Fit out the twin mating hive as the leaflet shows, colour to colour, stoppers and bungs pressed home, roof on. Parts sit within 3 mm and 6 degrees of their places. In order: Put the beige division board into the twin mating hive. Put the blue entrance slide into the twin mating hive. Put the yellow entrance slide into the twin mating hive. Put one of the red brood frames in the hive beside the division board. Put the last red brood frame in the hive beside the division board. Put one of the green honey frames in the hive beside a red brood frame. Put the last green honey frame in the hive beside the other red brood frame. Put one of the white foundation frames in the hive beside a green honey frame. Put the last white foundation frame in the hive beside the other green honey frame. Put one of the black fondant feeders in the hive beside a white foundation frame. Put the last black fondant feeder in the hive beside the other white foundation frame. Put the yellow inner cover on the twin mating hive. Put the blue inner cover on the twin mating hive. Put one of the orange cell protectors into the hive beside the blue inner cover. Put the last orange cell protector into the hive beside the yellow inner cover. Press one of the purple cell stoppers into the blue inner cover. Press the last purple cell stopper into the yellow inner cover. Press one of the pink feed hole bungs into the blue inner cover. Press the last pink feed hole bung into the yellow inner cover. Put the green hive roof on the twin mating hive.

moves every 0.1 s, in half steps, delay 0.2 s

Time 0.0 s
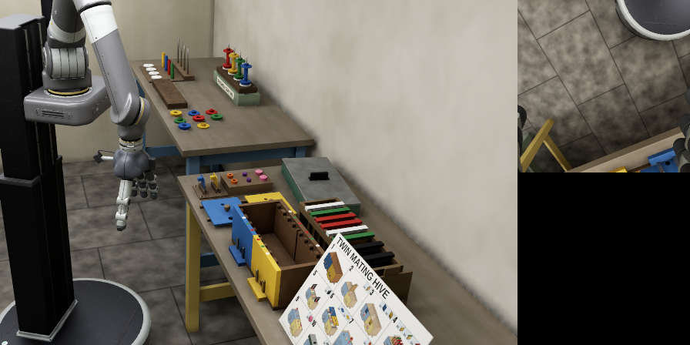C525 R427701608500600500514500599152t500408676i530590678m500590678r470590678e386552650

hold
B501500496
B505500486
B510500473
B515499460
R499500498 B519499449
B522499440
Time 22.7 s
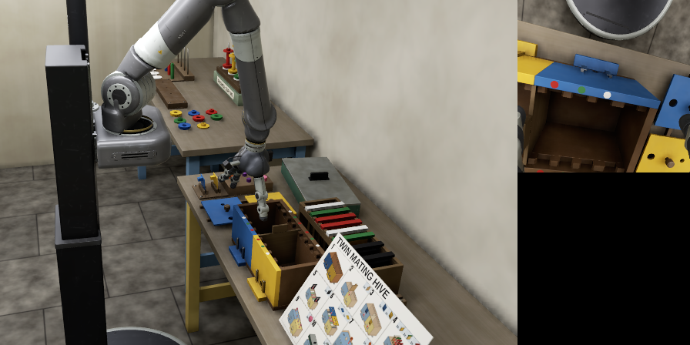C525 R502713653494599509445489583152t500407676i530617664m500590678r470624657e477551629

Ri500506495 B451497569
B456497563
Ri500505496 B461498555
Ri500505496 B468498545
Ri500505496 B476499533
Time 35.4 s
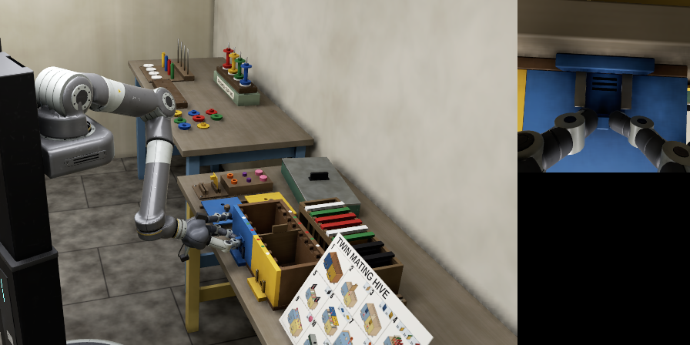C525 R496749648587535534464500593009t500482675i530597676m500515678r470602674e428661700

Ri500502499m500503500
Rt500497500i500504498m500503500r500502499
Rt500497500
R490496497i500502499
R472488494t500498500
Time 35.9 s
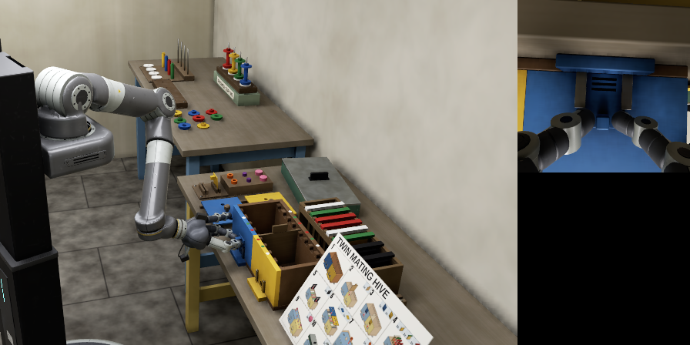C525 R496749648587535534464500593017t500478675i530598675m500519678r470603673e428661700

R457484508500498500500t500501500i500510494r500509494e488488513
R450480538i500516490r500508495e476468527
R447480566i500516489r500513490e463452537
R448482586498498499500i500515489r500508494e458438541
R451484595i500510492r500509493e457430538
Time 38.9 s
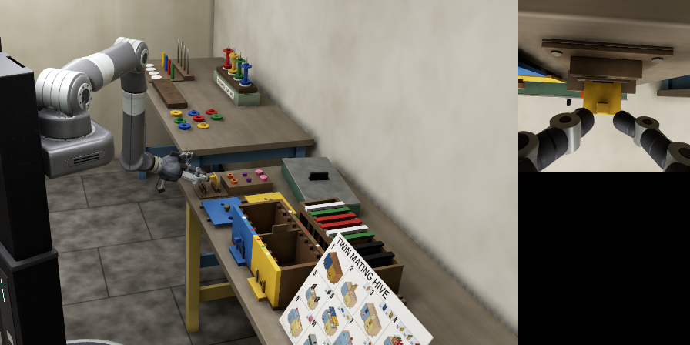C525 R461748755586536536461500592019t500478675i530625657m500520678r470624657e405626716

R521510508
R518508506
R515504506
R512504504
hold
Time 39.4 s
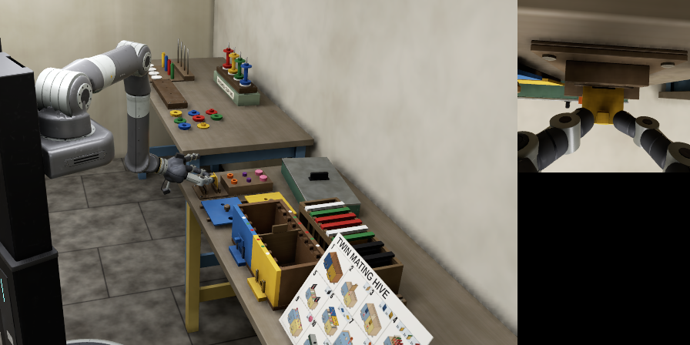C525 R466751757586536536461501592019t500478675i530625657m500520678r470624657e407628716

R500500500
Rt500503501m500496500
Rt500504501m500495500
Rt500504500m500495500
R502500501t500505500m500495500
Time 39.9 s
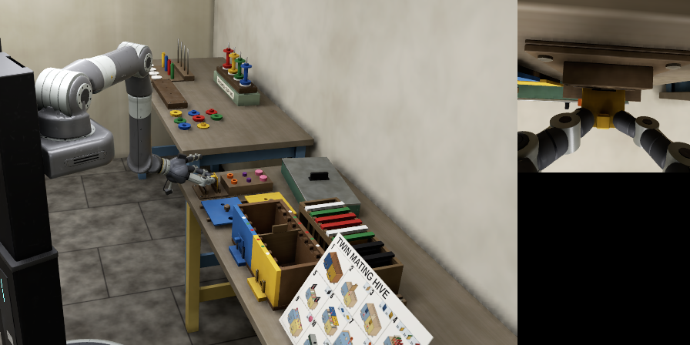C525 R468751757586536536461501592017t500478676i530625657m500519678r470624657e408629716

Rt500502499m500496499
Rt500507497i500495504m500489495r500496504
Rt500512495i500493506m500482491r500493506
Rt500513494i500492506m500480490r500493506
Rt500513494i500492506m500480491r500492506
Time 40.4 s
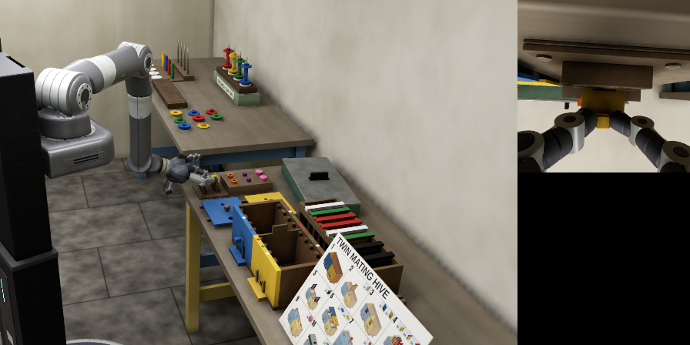C525 R468751758586536536461500592010t500482676i530624658m500515678r470624657e408629716

Rt500513495i500492506m500481492r500492506
Ri500492505r500492506
Ri500492505r500492505
Ri500492505r500492505
R498496499i500492505r500492505
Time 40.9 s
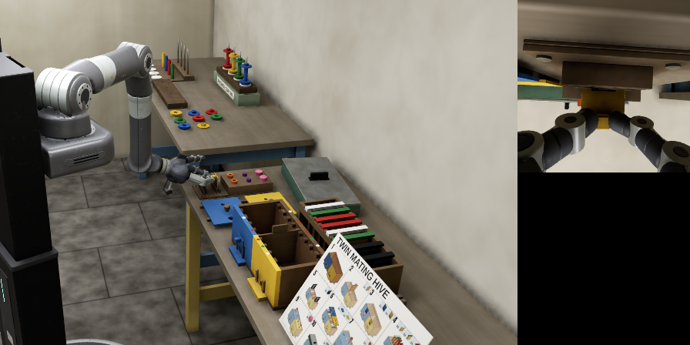C525 R468751758586536536461500592008t500483675i530611667m500514678r470612667e408629716

R498480499i500492504r500492504
R498458496i500491504
R498438479500502500500e509436494
R501432458i500496502r500495502e509428491
R509452430502502501500e506444492
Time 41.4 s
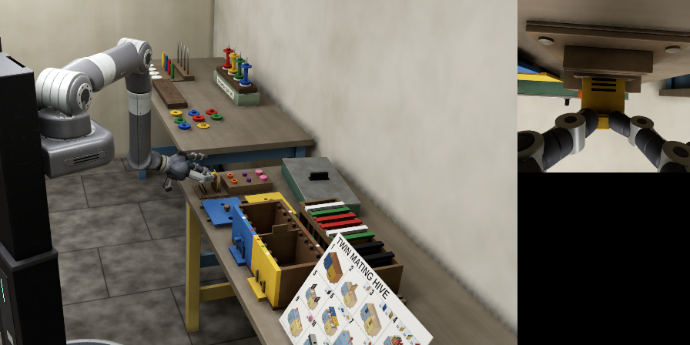C525 R467746757586536536461500592008t500483675i530599674m500514678r470600674e408624716

R512476405e510470493
R513490393502502501500e519486491
R516492393503502502500
R516492393
R515490395502502501500
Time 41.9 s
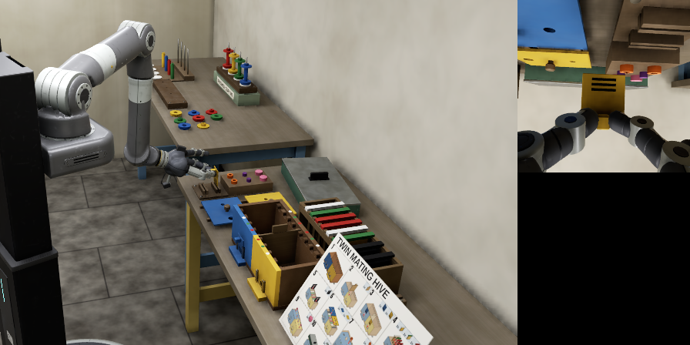C525 R469735737586537536462499593008t500483675i530595676m500514678r470595676e412611713

R513492393e522510494
R513492393502502501500e525516493
R516492393502504501500e525522493
R515492395502502501500e529530491
R515492395502502501500e531532491
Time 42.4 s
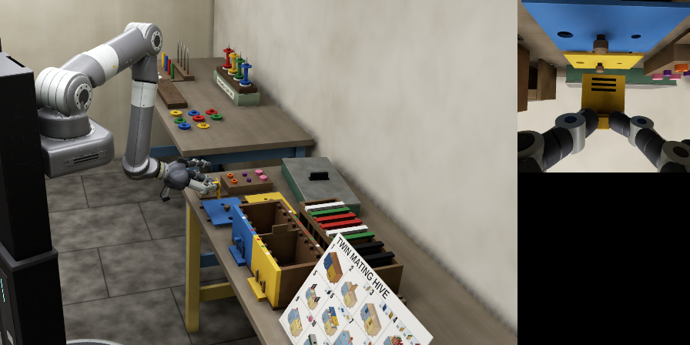C525 R473733707585538536463496593008t500483675i530595676m500514678r470595676e417612711

R518492394502502501500e534542487
R524492396e538546485
R526496396e547550480
R530498398500502500500
R535498397
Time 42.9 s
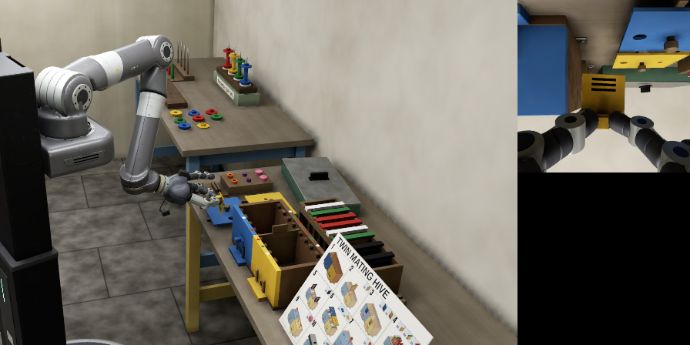C525 R478730677585539535464494593008t500483675i530595676m500514678r470595676e427622708

R538500399
R538502399
R538500399e566550437
R538500399e567542432
R542504402e561542426
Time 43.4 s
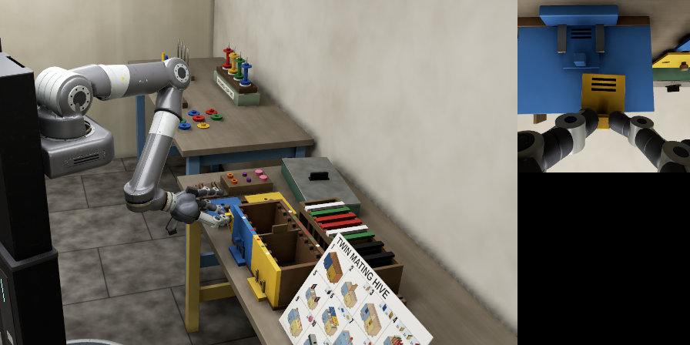C525 R488730649585539535465494593008t500483675i530595676m500514678r470595676e441637698

R543508403e553544427
R548516406e545544429
R550522410e535546431
R548520421e522544442
R543518435e514538453
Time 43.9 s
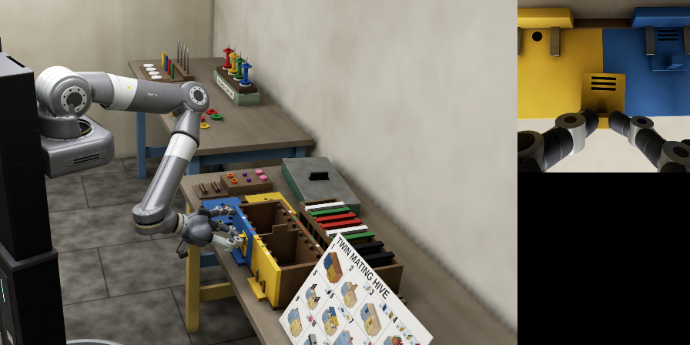C525 R500733622585539535465493593008t500483675i530595676m500514678r470595676e458650677

R534512453e508528469
R525506469500502500500e503518482
R512502487
hold
hold
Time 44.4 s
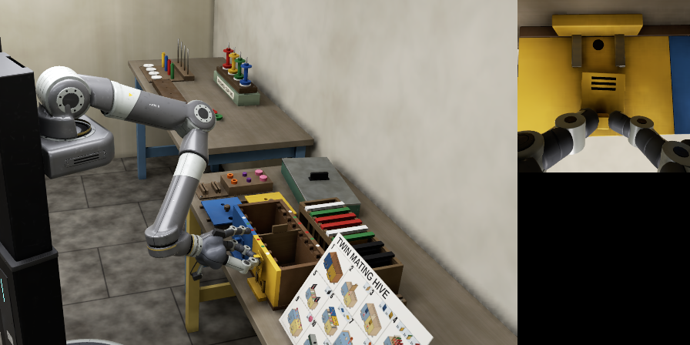C525 R511737606585539535464493593008t500483675i530595676m500514678r470595676e462659665

hold
R500500500
R503504500502498497500
R506508502504498491500
R507510500504498491500
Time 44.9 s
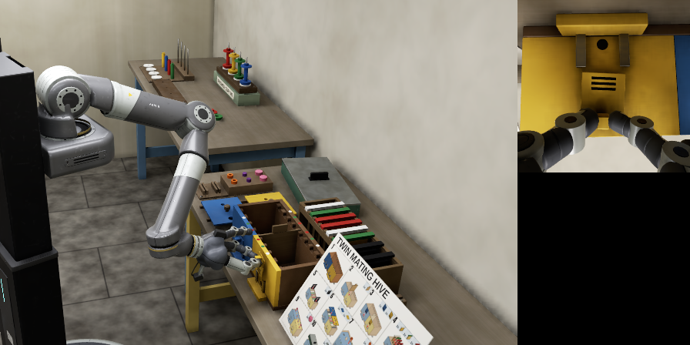C525 R511737605585539535465493593008t500483675i530595676m500514678r470595676e462659665

R506508499
R502506501
R502504501
R503504500
hold
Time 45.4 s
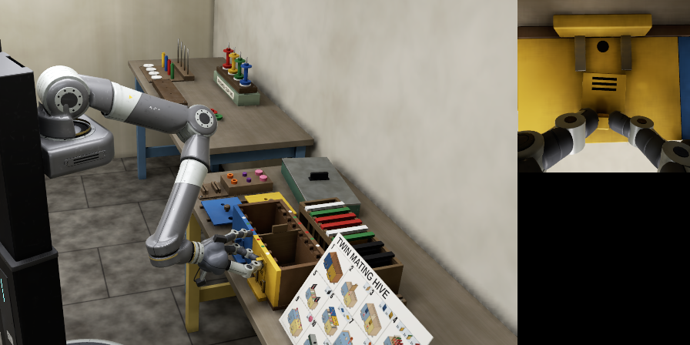C525 R512739605587533537463493593008t500483675i530595676m500514678r470595676e464660660

R501502498
R503504500498500499500
R502506501495500496500
R499506504494500498500
R499506504496500499500
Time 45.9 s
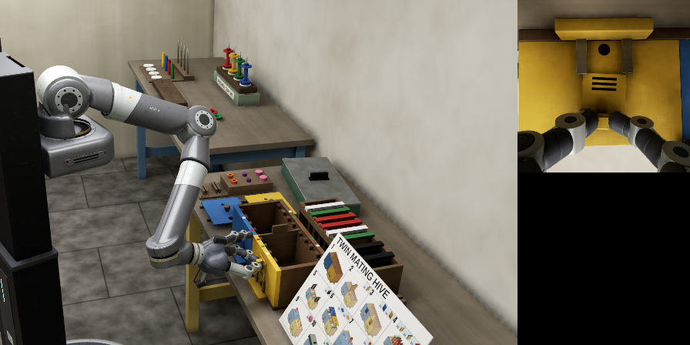C525 R512740605587533537463493593008t500483675i530595676m500514678r470595676e464661660

hold
hold
hold
R500512503496500499500
R500524503494500498500
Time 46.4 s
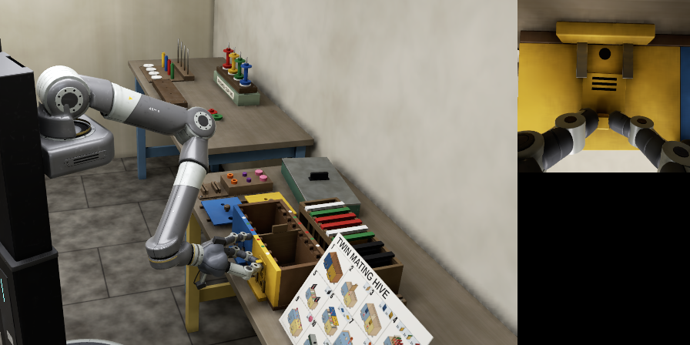C525 R512741606587533536463497593008t500483675i530595676m500514678r470595676e463662661

R500528503496500499500
R502528501
R502524501
R502520501
R502512501
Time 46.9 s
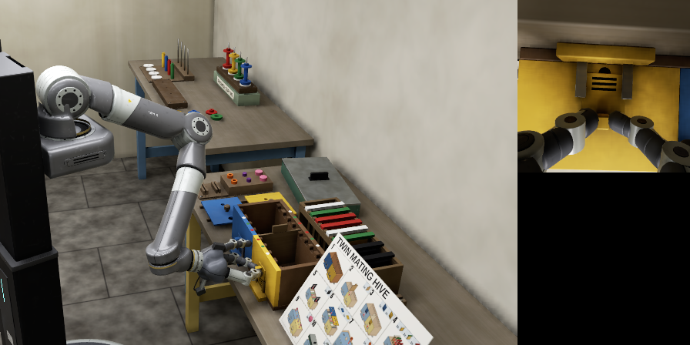C525 R512747606587534535462500593008t500483675i530595676m500514678r470595676e460666662

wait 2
Rt500509497m500485494
Rt500503499m500495498
Rt500499500m500501500
Rt500498500m500502500
Rt500497500m500503500
Rt500497500m500503500
Rt500497500
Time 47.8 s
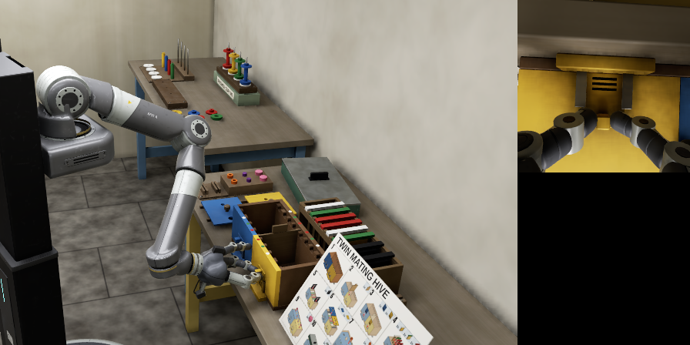C525 R512749606587534535463500593012t500481675i530595676m500516678r470595676e460668662

Rt500497500
R497500500t500497500
R482492497497500500500
R464484496494502501500t500499500i500505498m500501500r500505497
R454474516487504501500i500515492r500516492e487482542
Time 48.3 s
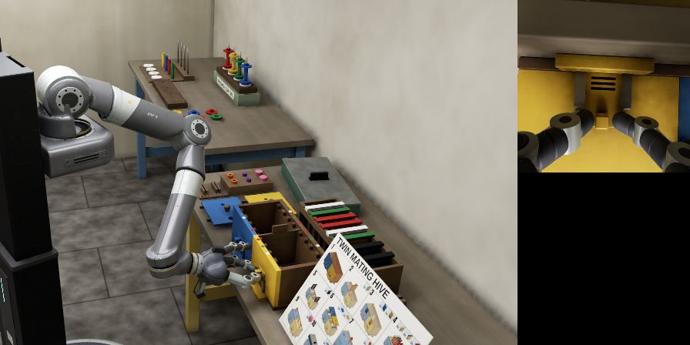C525 R512749606587534535463500593018t500478675i530595676m500519678r470595676e460668662

R453466545477504501500i500517491m500501500r500517491e468468581
R455464569470506500500i500516490r500519488e466436599
R458464578467508501500i500514490r500514490e450420610
R458464581466508503500i500512491r500511491e422420621
R459464584465508504500i500509493e407408618
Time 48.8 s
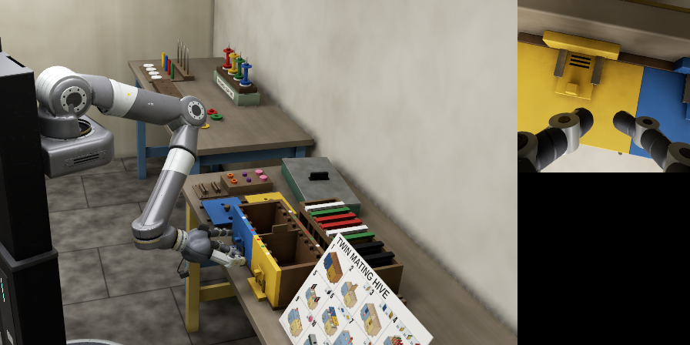C525 R499741616588541523467518593019t500477675i530613666m500520678r470615665e455659677

R461462585465510507500r500503497e402386602
R466460581467510511500r500505496e401366582
R478464568475508517500e426358548
R492466556482508521500t500500501i500501499e451352516
R505466544488508526500r500501499
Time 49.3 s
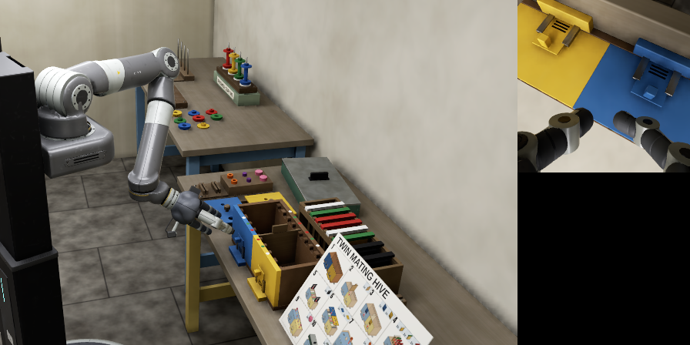C525 R488731638586551502471545585020t500477675i530624658m500520678r470623659e430630706

R513468537495508531500
R518470530499510532500
R523470526501510533500
R528468523503510537500i500502498
R531468518505510538500
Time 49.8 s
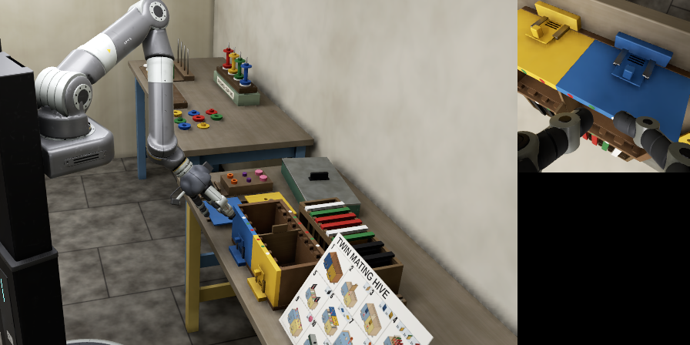C525 R490723649569571492466543583020t500477676i530623658m500520678r470625657e423592702

R533472512506508536500
R533476509508508533500
R533478506508508530500
R529480504507508527500
R530482502508508526500
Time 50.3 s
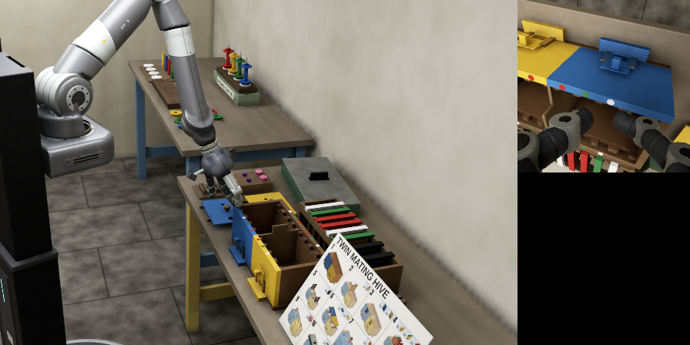C525 R496716653542590491460527588020t500477676i530623659m500520678r470625657e430564677

R530482502507508525500e544484399
R533482502507508527500e541496413
R534482505511510533500e546508417
R533482506512510531500
R529486504510508527500
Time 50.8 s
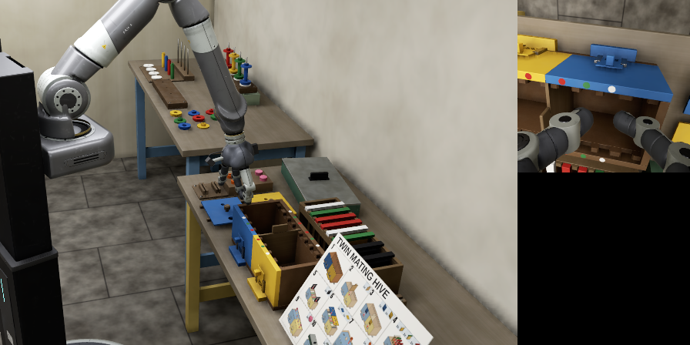C525 R504711655514599495461510592020t500477676i530623659m500520678r470625657e444558647

R519492501507506517500
hold
R500500500
R500500500500500500500
hold
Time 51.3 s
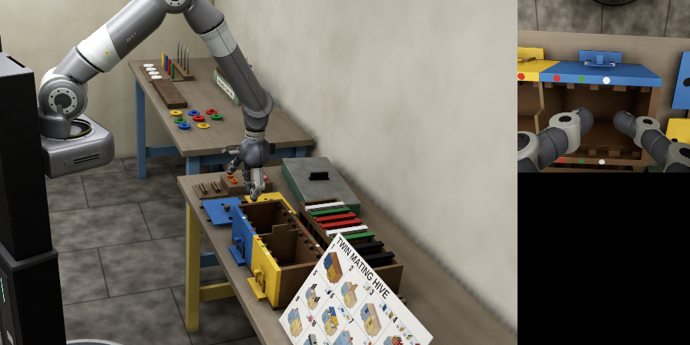C525 R508708655500600500464500593020t500477676i530623659m500520678r470625657e449561640

hold
Rt500496502i500501500m500505502r500498502
Rt500478506i500492506m500523505r500489508
Rt500457506i500479514m500541505r500478515
Rt500441500i500473517m500557500r500471518
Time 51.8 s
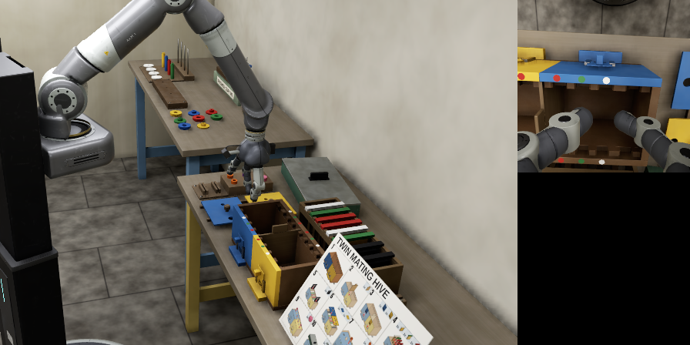C525 R508708655500600500464500593024t500475677i530622659m500523679r470624658e449561640

Rt500449494i500476513m500544496r500477513
Rt500466492m500529494
Rm500514496
hold
Rt500497499
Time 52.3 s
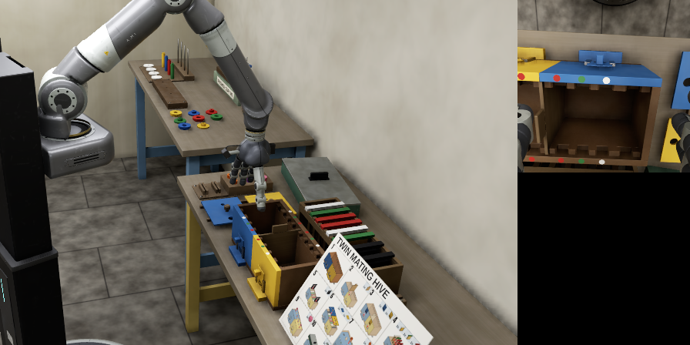C525 R508709655500600500464500593151t500411678i530592678m500585679r470592678e449561640

Rr500499500 B504500498
B515500492
B529500485
Rt500501500 B542499478
R504502501 B551499473
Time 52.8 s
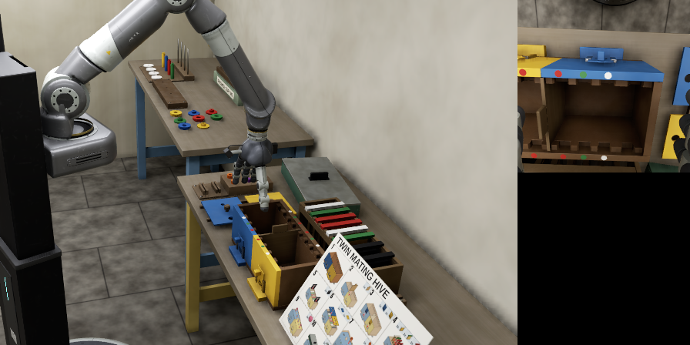C525 R513708656501600500467500594152t500406676i530591678m500591678r470590678e455561642

B557499471
B558498471
B555498471
B547499476
B537499482
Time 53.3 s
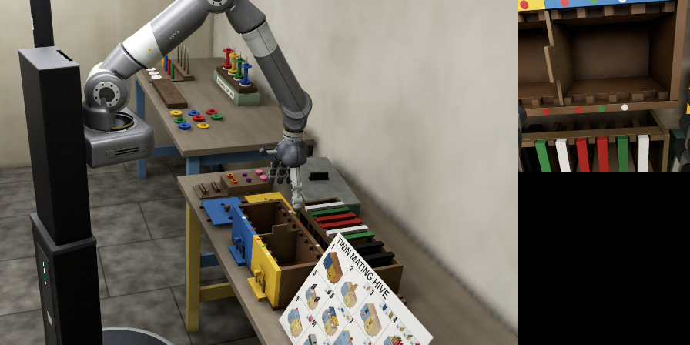C525 R539708658500600500476500597152t500408676i530591678m500591678r470590678e476561649

R496498500 B525499487
B511500495
hold
hold
hold
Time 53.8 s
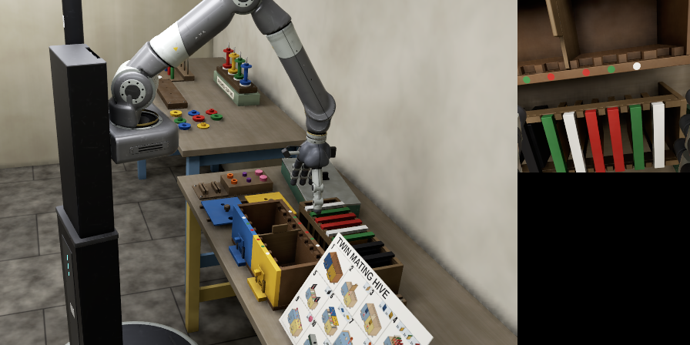C525 R553709659500600500481500598152t500408676i530591678m500591678r470590678e492561654

hold
hold
hold
R513506509500496500500t500503500i500496500m500497500r500497500
R533516519500490500500t500512500i500488500m500488500r500488500
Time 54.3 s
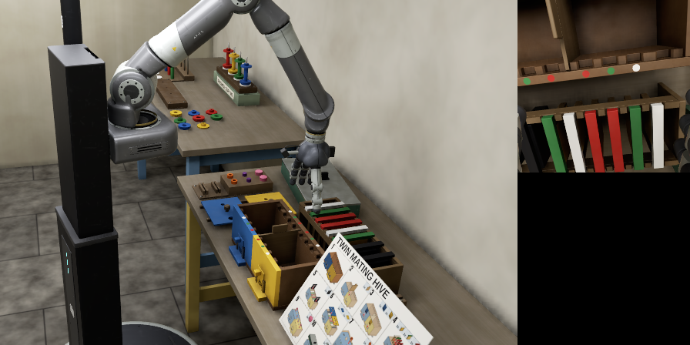C525 R552708659500600500481500598152t500408676i530591678m500591678r470590678e492561654

R552526530500486500500t500512500i500488500r500488500
R564534538500482500500t500510499i500489499m500490499r500489499
R560546536500482500500t500508499i500489499m500490499r500489499
R546556529500486500500t500506500i500488500m500489500r500489500
R526552515501492498500t500506500i500487500m500488500r500488500
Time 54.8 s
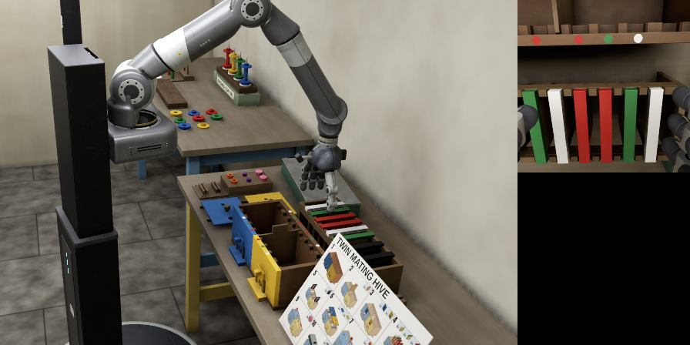C525 R566717667499600500468500595129t500422676i530573678m500574678r470573678e502573657

R511536505t500507500i500487500m500488500r500487500
R502518501t500508500i500487500m500488500r500488500
Rt500509499i500487500m500488500r500488500
Rt500509499i500487500m500488500r500488500
Rt500510500i500488500m500488500r500488500
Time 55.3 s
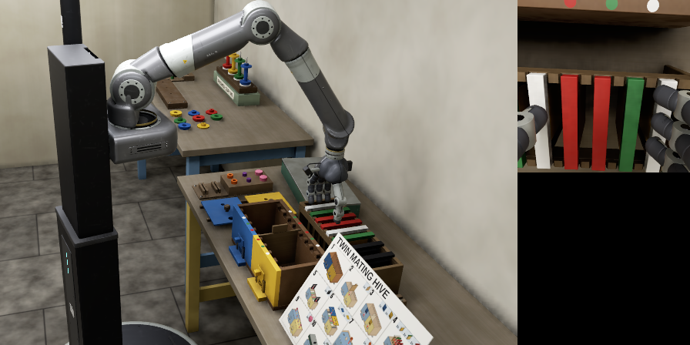C525 R569725669500600500465500594101t500432676i530554678m500556678r470555678e506581658

Rt500511500i500488500m500488500r500488500
Rt500511500i500488500m500488500r500488500
Rt500511500i500488500m500488500r500488500
Rt500512500i500488500m500488500r500488500
Rt500512500i500488500m500488500r500488500
